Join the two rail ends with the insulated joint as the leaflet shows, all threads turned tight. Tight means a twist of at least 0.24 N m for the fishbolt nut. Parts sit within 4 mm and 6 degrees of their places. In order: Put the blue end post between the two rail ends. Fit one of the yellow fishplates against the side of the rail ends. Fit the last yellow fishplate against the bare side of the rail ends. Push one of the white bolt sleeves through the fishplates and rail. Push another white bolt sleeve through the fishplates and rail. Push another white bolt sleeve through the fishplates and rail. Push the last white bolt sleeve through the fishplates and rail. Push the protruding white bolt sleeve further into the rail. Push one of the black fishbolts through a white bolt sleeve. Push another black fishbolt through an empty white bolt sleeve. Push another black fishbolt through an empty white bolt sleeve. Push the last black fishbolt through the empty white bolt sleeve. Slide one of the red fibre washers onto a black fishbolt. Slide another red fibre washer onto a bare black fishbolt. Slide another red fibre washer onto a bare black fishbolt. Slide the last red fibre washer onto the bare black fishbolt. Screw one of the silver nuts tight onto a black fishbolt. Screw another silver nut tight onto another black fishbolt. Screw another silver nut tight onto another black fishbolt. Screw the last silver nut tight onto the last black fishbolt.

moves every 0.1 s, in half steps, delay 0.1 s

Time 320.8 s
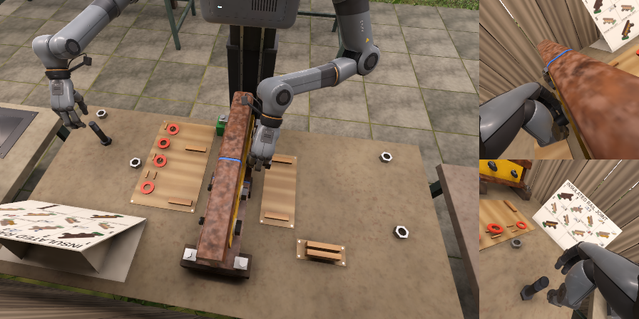C558 R363663392500600500504500400042t517517623i526576625m506575624r487540567e402604493 L511669354490599502518500598024t516475623i525435625m506435625r486458556e597627425

Lt501502501i501493500m500493500r500503507
Li500499500m500498500r500501506
L502494500m500501500r500500504
L502482499r500499503
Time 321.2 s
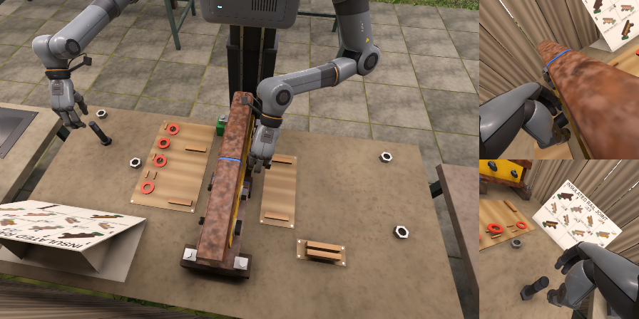C558 R363663392500600500504500400042t517517623i526576625m506575624r487540567e402604493 L511669354490599502518500598036t517479624i526427624m506427624r487460564e597627425

L504468499m500501500
L508458500501500502500r500500501
L516464502502500509500
L528480503502500515500
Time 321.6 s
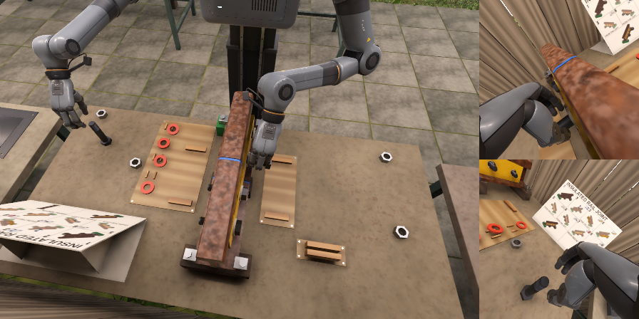C558 R363663392500600500504500400042t517517623i526576625m506575624r487540567e402604493 L512662354488599502518500598034t517479624i526428625m506428624r487460567e599626425

L545494503504500526500
L563500506507498539500
L572502508507498545500
L572504508507498545500
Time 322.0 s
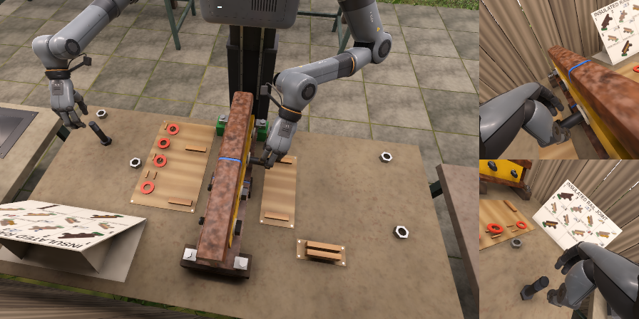C558 R362663392500600500504500400042t517517623i526576625m506575624r487540567e402604493 L520660354470595505517500599034t517479624i526428625m506428624r487460567e608621434

L562506508506498541500
L548510504506498533500
L528520503503498521500
R500500500 L508534502501500511500
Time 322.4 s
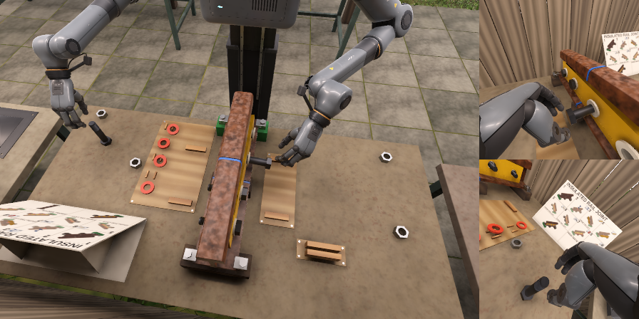C558 R363663392500600500504500400042t517517623i526576625m506575624r487540567e402604493 L533662356442581509516500599034t517479624i526428625m506428624r487460567e621607445

L493540502501500504500
L485534502
L477522502
L466508506
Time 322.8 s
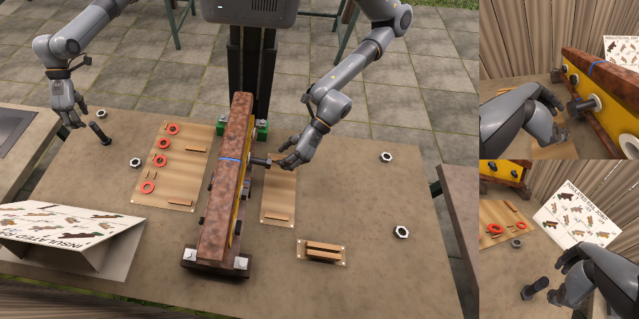C558 R363663392500600500504500400042t517517623i526576625m506575624r487540567e402604493 L532668357439579509516500599034t517479624i526428625m506428624r487460567e619610445

L464500505
L465500508
L474500506
L485500502
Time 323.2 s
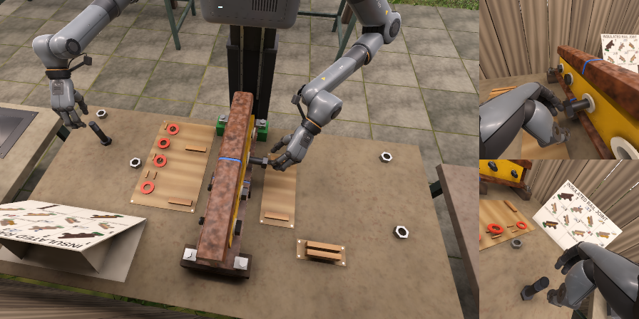C558 R363663392500600500504500400042t517517623i526576625m506575624r487540567e402604493 L525670357440579509515500599034t517479624i526428625m506428624r487460567e613615446

hold
hold
hold
L491500502
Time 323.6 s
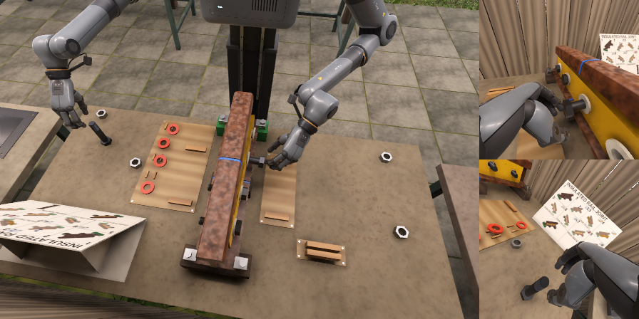C558 R363663392500600500504500400042t517517623i526576625m506575624r487540567e402604493 L524669358439579509515500599034t517479624i526428625m506428624r487460567e612617446

L480500505
L466500506
L457500506e474522497
L462500505
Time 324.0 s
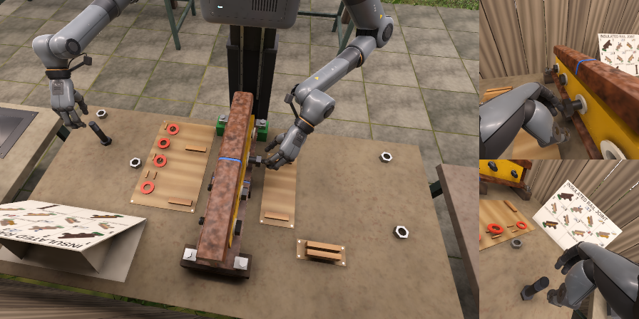C558 R363663392500600500504500400042t517517623i526576625m506575624r487540567e402604493 L520669358439579509515500599034t517479624i526428625m506428624r487460567e609619447

L472502505i500499500
L481502503
L484500504
L484500504i500498501
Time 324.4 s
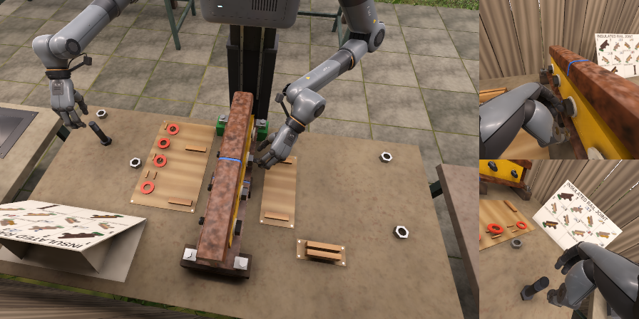C558 R363662392500600500504500400042t517517623i526576625m506575624r487540567e402604493 L514669359440579509515501599034t517479624i526429624m506428624r487460567e605623447

hold
R496502501 Li500497501
L491502504
hold
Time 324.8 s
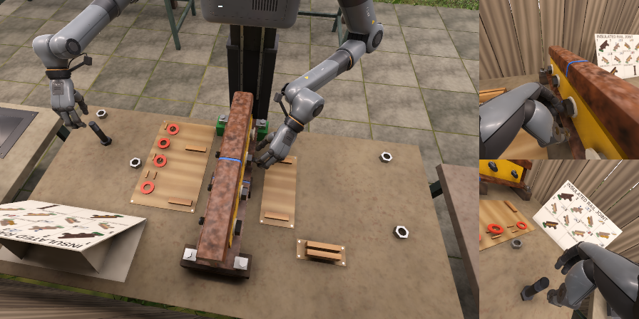C558 R363662392500600500504500400042t517517623i526576625m506575624r487540567e402604493 L514669359440579508515501599034t517479624i526429624m506428624r487460567e604623447

Li500496501
R500504502t500503500i500497500m500497500 L496500501
R501512502t500505500i500495500m500495500 L508494500
R505522503 L523486498
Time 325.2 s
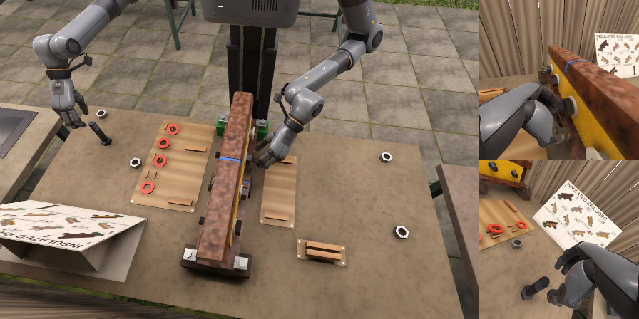C558 R363664392500600500504500400037t517520623i526573625m506573624r487540567e402604493 L514669359439579509515500599035t517479624i526426625m506428624r487460567e605622447

R509534504t500504500i500495500m500495500 L536484495i500500499
R515542506502500500500t500504500i500495500m500495500 L539486493i500502499
R514538503i500495500m500495500 L524490496
R510530502t500504500i500495500m500495500
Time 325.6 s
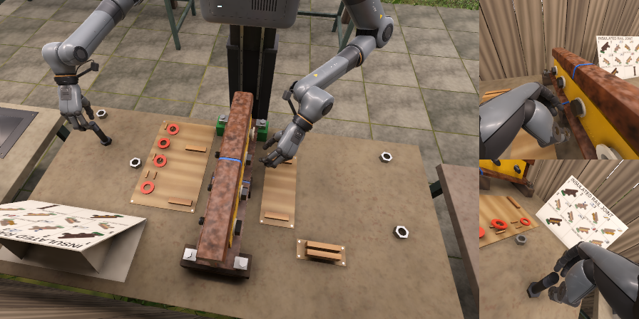C558 R365671393500600501504501400028t517524623i525568625m506568624r487540567e404606493 L520666358440579509516500599035t517479624i526427625m506428624r487460567e610618446

R502516500t500504500i500495500m500495500 Li500501500
R500506500t500504500i500499500m500495500
Rt500504500i500501500m500501500
Rt500504500m500502500
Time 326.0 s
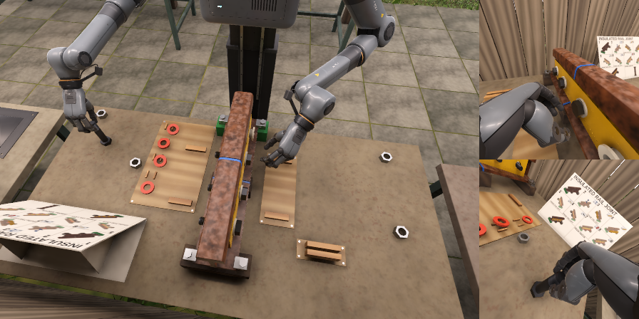C558 R366674393500600501504501400020t517528623i525565625m506563625r487540567e405607493 L520666358440579509516500599034t517479624i526428625m506428624r487460567e611617446

Rt500504500
Rt500504500
Rt501505499i500496499m500496499
Rt502517494i499490497m500490496r500500497
Rt503527489i499485495m500485494
Rt504530487i499484495m500485493r500500497
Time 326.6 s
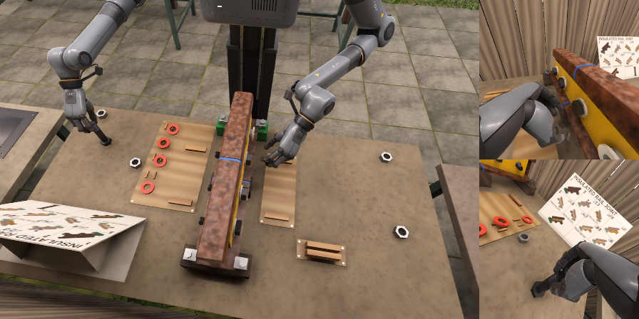C558 R366674393500600501504501400016t517532623i525565624m506563624r487540565e405607493 L520666358440579509516500599034t517479624i526428625m506428624r487460567e611617446

Ri499484495r500500497
Rr500500497
R500494500r500500497
R500488500r500500497
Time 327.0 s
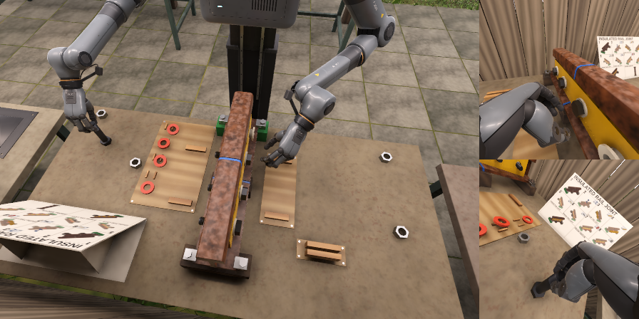C558 R366674393500600501504501400014t517533623i525565624m506563624r487540562e405607493 L520666358440579509516500599034t517479624i526428625m506428624r487460567e611617446

R500476500
R502462500r500501497
R502452500
R502454500
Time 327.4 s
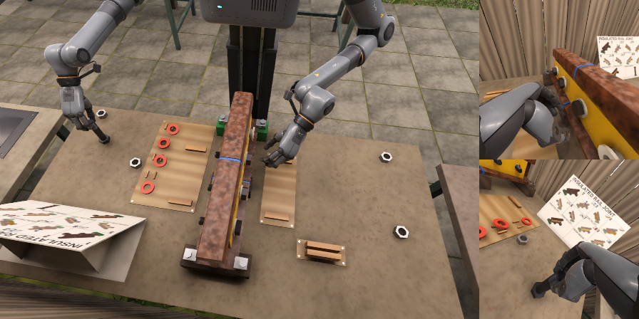C558 R366670393500600501504501400014t517533623i525565625m506563624r487541559e404606494 L520666358440579509516500599034t517479624i526428625m506428624r487460567e611617446

R502472499r500501499 L502500500
hold
hold
hold
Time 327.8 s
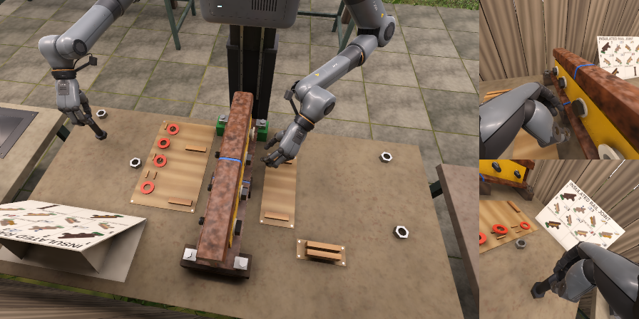C558 R366664393500600501504501400014t517533623i525565625m506563624r487542557e404604495 L520666358440579509516500599034t517479624i526428625m506428624r487460567e611617446

hold
hold
L502502500
L502504500
hold
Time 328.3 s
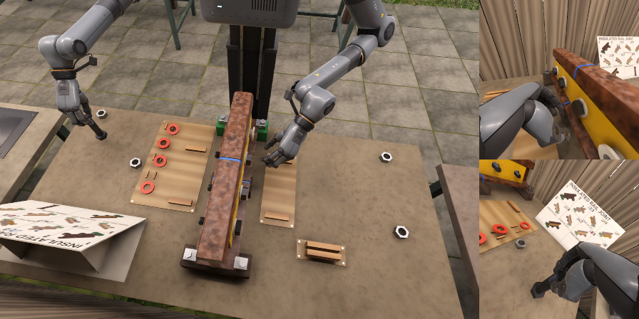C558 R366664393500600501504501400014t517533623i525565625m506563624r487542557e404604495 L520666358440579509516500599034t517479624i526428625m506428624r487460567e611617446

hold
hold
R510490494 L501492496505496503500t500505499i500495500m500495500
R522484485498502500500 L501484490511492507500t500510499i501490500m500490500
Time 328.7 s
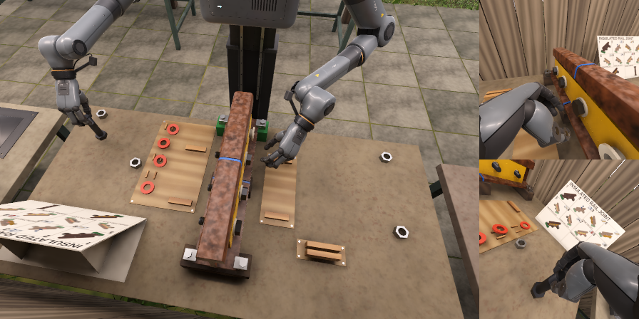C558 R367664393500600501504501400014t517533623i525565625m506563624r487542557e404604495 L520666358439578510514499599036t517479624i526427625m506427624r487460567e611617446

R540474471499502498500 L497468479517486513500t500509500
R558466457499502496500 L495456470526480519500
R572456446499504496500 L494442459529478526500
R579452442500504494500 L492432450527478532500
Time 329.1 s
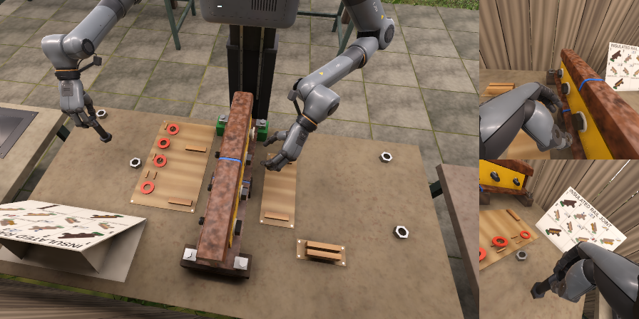C558 R376659386502600500502500400014t517533623i525565625m506563624r487542557e403605493 L519659353430570513504486599053t517488624i527418625m506418624r487460567e610618443

R581452442500504494500 L492426444519484538500
R581452442500502494500 L490428444508492543500
R581452442499502496500 L489434446493502546500
R579452442497504495500 L489442448482508545500
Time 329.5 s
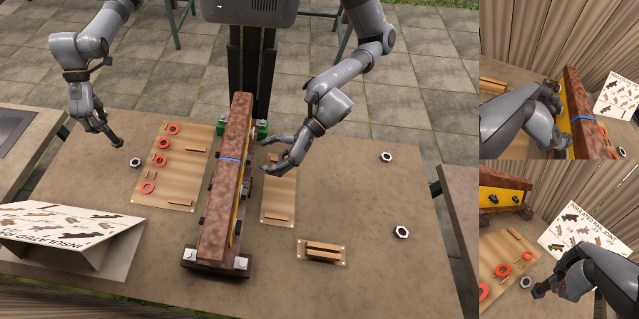C558 R393649373506600500500500400014t517533623i525565625m506563624r487542557e401608487 L516643341412545513502475597054t517488624i527418625m506418624r487460567e610619435

R581452442498504493500 L491450452476510539500
R585452443498504493500 L494460459473510534500
R584454447500504494500 L497474472477508525500
R585454449500504494500 L498484485486506515500
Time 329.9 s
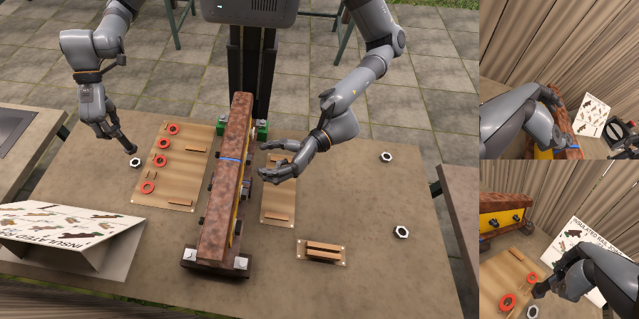C558 R411639360510599498497499400014t517533623i525565625m506563624r487542557e399612474 L514632332403522514513495599054t517488624i527418625m506418624r487460567e612616426

R588454454498504493500 L499490496492504506500
R591456457498504493500
R592458462498504493500
R594458464498502493500
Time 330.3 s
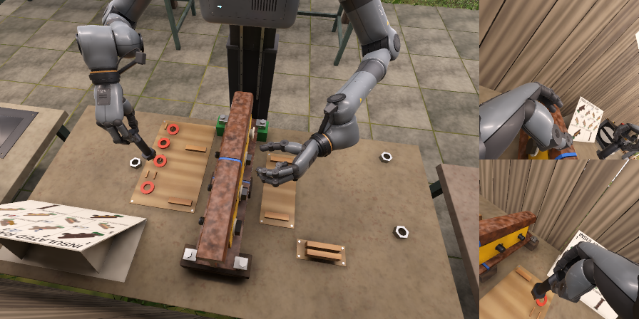C558 R430630350514599498493498400014t517533623i525565625m506563624r487542557e398615458 L514630330403518515515501599054t517488624i527418625m506418624r487460567e609618425

R597460467498502493500
R599462469500504494500 L500500502
R600464474500504492500
R601464476498504491500
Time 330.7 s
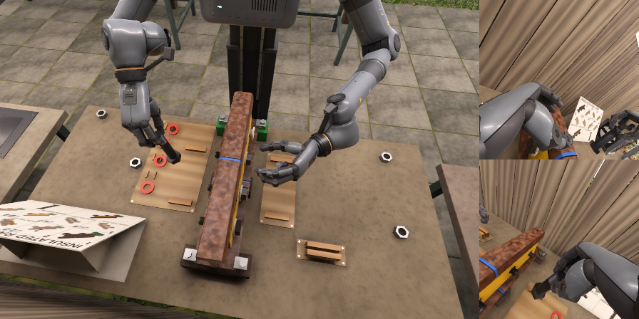C558 R451623343518598497491498400014t517533623i525565625m506563624r487542557e402617441 L514631330403518515515500599054t517488624i527418625m506418624r487460567e609618425

R602466481498504493500
R601466483498504493500
R601466483498504491500
R600466482500504492500
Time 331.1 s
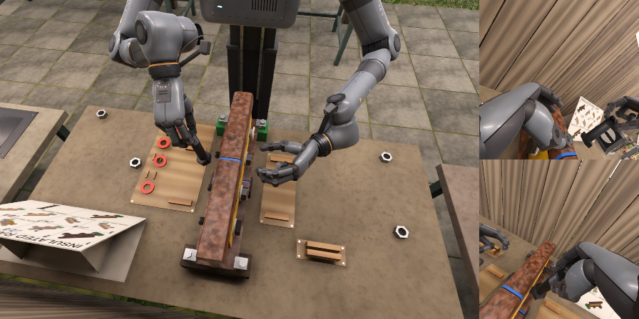C558 R473616338523597495488497401014t517533623i525565625m506563624r487542557e411619424 L514631330403518515515500599054t517488624i527418625m506418624r487460567e609618425

R593468484500504494500
R582472486499504496500
R560480491499502496500
R536486495
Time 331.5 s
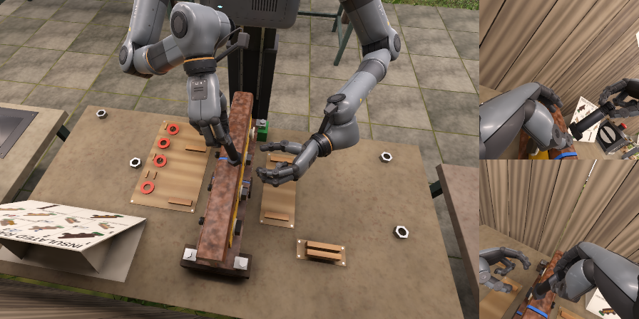C558 R494610335527596494485498401014t517533623i525565625m506563624r487542557e425617408 L514631330403518515515500599054t517488624i527418625m506418624r487460567e609618425

R515492500499500498500
R502494500
R500496502
hold
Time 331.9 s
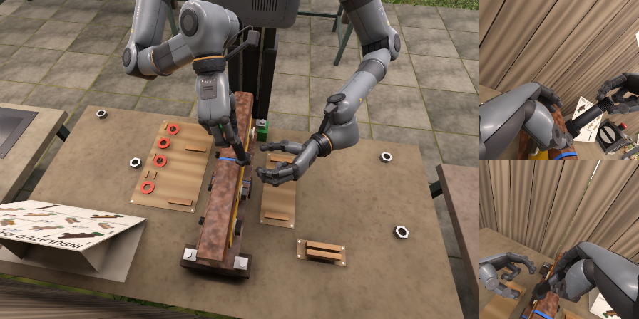C558 R496609334527596493484498401014t517533623i525565625m506563624r487542557e426616406 L514631330403518515515500599054t517488624i527418625m506418624r487460567e609618425

hold
hold
hold
L498498501
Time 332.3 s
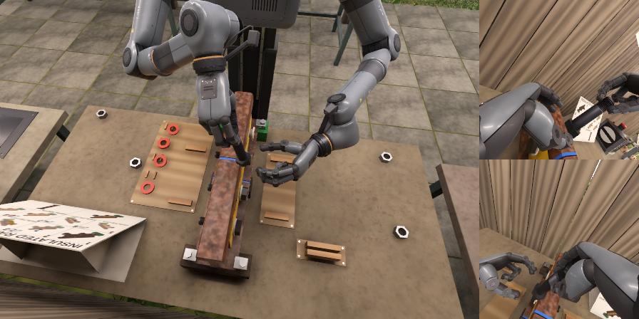C558 R496609334528596493485498401014t517533623i525565625m506563624r487542557e426617406 L514631330403518515515500599054t517488624i527418625m506418624r487460567e609618425

hold
hold
hold
L493492502501500502500t500493500i500505500m500505500e505496495
L483482504501500504500e504496491
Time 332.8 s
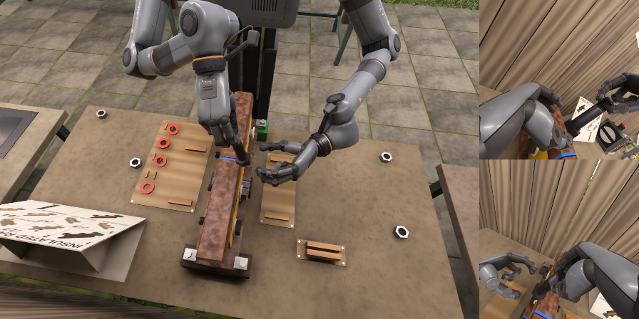C558 R496609334528596493485498401014t517533623i525565625m506563624r487542557e426617407 L513630330403518515515500599054t517488624i527418625m506418624r487460567e609618425

L469472507502500507500i500505500m500505500e501496488
L461468507502498507500t500495500i500505500m500505500
L455472507502498507500i500505500m500505500
L454484509t500496500i500505500m500505500
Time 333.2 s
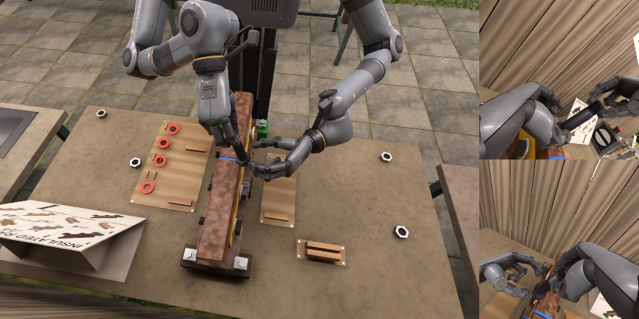C558 R496609334528596493485498401014t517533623i525565625m506563624r487542557e427617406 L508625331402514515515500599041t517482624i526424625m506424624r487460567e610617422

L461492509t500496500i500505500m500505500
L472498505t500496500i500505500m500505500
L484500504t500495500i500504500m500505500
Lt500495500i500504500m500505500
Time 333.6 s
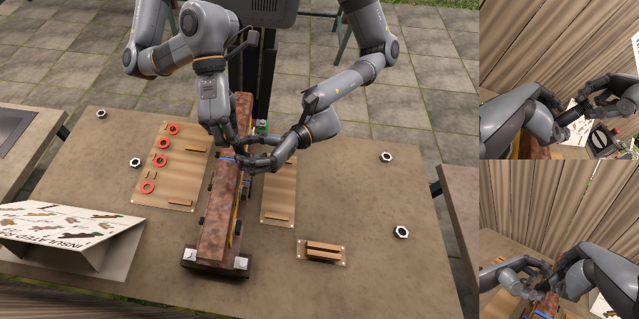C558 R496609334528596493485498401014t517533623i525565625m506563624r487542557e427617406 L499623333402512515515499599031t517477624i526430625m506430624r487460567e607619420

Lt500495500i500505500m500505500
Lt500498500m500505500
Lt500501499i500505500m500505500
Li500505500m500501500
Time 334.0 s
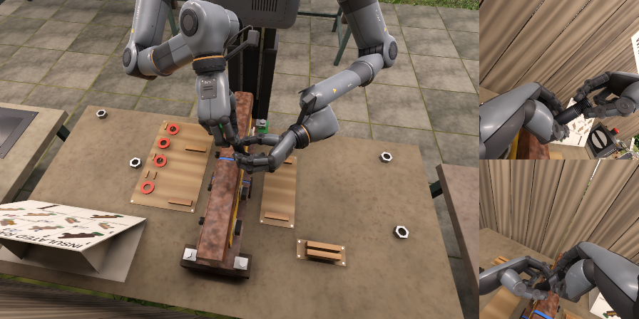C558 R496609334528596493484498401014t517533623i525565625m506563624r487542557e426617406 L499623333402512515515499599021t517473624i525435625m506436625r487460567e606620420

Lt500498500i500501500
Lt501485497i500504499m500505498r500500499
Lt503473492i499509496m500511495r500500497
Lt504466487i499515494m500515493
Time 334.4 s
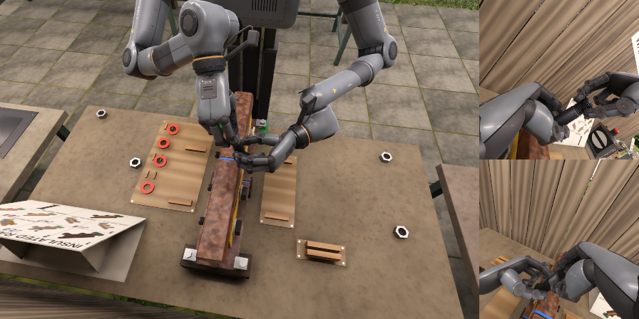C558 R496609334528596493485498401014t517533623i525565625m506563624r487542557e426617406 L499623333402512514514499599020t517473624i525437625m506437625r487460567e606620420

R500500502t502522492i499487496m500489496 Lm500515493r500500497
Rt501507498i500496499m500496499 Li499516494m500515493r500500497
R500498502t500499500i500501500m500501500 Lr500500497
Rt500499500i500501500m500501500 Lr500500497
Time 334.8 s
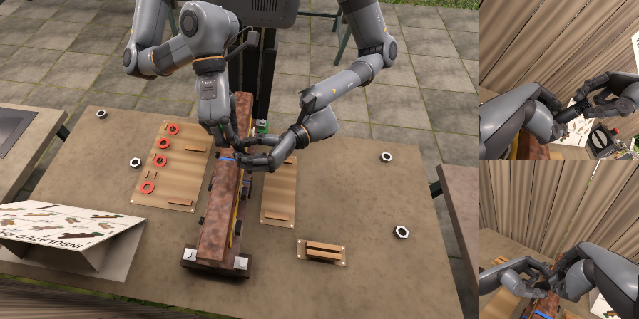C558 R496609334528596493484498401015t517533623i525565625m506563624r487542557e426617407 L499623333402512515515499599016t516470623i525437624m506438624r487460563e606620420

Rt500499500i500502500m500502500 Lr500500497
Rt500498500i500502500m500502500
Rt500493500i501505500m500506500r500499501 Lt505470488r500499497
Rt500486500i501510500m500511500r500499505
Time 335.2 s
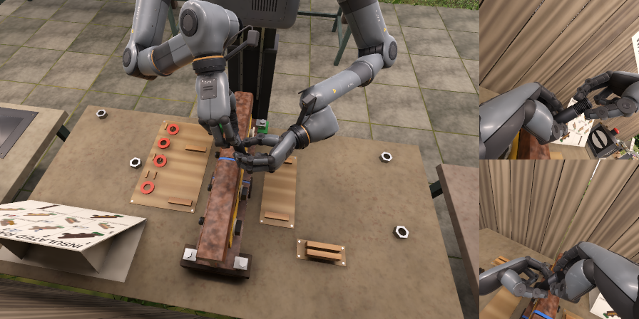C558 R496609334528596493484498401021t517530623i525568625m506566625r487542557e426617407 L499623333402512514514499599016t516470623i525438624m506438624r487460559e606620420

Rt500485500i501512500m500513500
Rt500490500i501507500m500509500r500499506
Rr500499505 Lr500498499
Rr500499504
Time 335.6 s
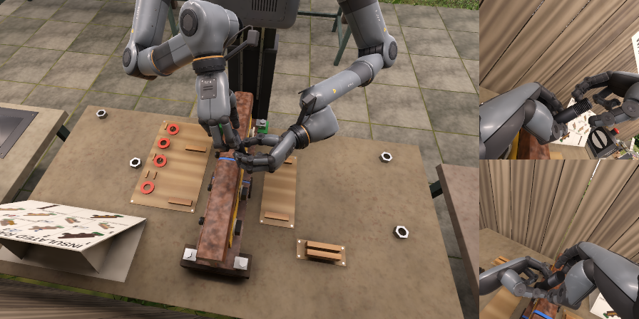C558 R496609334528596493485498401047t517515623i526579625m506579625r487541563e426617407 L499623333402512515515499599016t516470623i525438624m506438624r487459557e606620420

Rr500500503
hold
R500498502
R498490501
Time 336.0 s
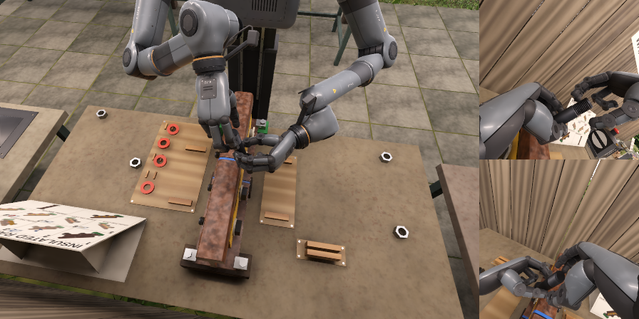C558 R496609334528596493484498401048t517515623i526579625m506579625r487540567e426617407 L499623333402512515515499599016t516470623i525438624m506438624r486457556e606620420

R495480503
R491466504
R488456505
R488460505 Lt507470488
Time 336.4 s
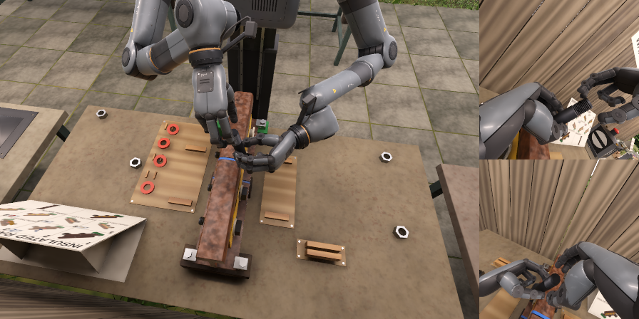C558 R494604335528596493484498401048t517515623i526579625m506579625r487540567e427616405 L499623333402512515515499599016t515470623i525438624m506438624r486457556e606620420

R493474504
R496486501
R500494502
hold
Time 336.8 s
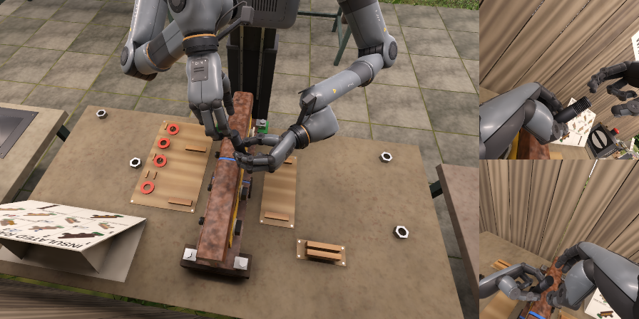C558 R493599335528596493484498401048t517515623i526579625m506579625r487540567e427614403 L499623333402512515515499599015t517470623i525438624m506439624r486457556e606620420

hold
hold
Rt500497501i500504501m500495498
R500500500t500489501i501513501m500479488 Lt501484493i499509497m500506498
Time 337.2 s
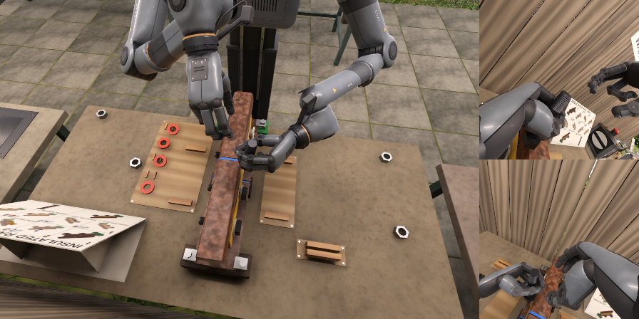C558 R493599335528596493485498401048t517515623i526579625m506579625r487540567e427614403 L499623333402512514514499599000t519454618i524444622m506450619r486457556e606620420

Rt500480500i502521500m500467469 Li499510497
Rt501478498i502520498m500472459 Lt501485493i499511497
Rt500482497i501514497m500484467 Lt502483492i499512496m500505499
Rm500498482
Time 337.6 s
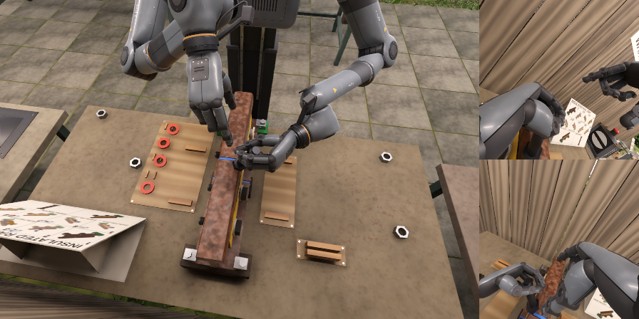C558 R493599335528596493485498401065t517492623i529602624m506545584r487540567e427614403 L499623333402512514514499599000t519454619i524445623m506452619r486456556e606620420

Rm500499491 Li499512495m500505498
Ri500501500 Lt502482491i499513495m500505498
Rm500499497 Lt501483490
Lt500490494i499509497m500501500r500500498
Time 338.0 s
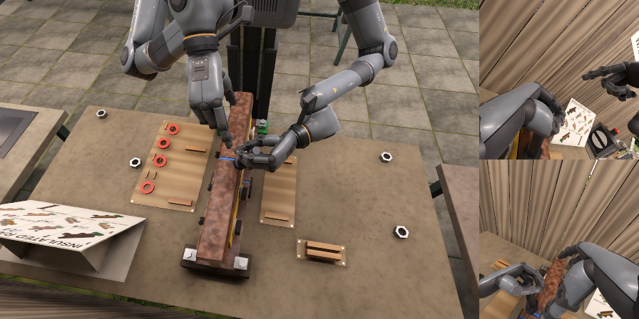C558 R493599335528596493485498401071t516487622i529606623m506544576r487540567e427614403 L499623333402512514514499599000t519453619i524445623m506453620r486456556e606620420

Lt499497498i500505499m500498502r500499498
Lt499500499i500503499m500497502r500500499
Lt499500499i500502499m500497502
Lt499501500i500501500m500496502r500500501
